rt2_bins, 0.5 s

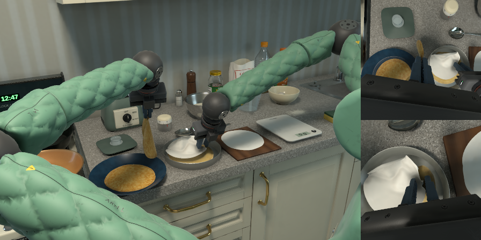R 701 -173 28, 46 -16 -87, -34 -94 0, 20. L 775 7 182, 44 -24 -87, -49 -87 0, 3. Base. Camera -18 564 561, 69 -61 -39, -67 -74 -4

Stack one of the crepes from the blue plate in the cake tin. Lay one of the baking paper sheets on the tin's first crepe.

0 110 106 167 128 128 111 209 128 128 128 128 128 128 245 128 128 128
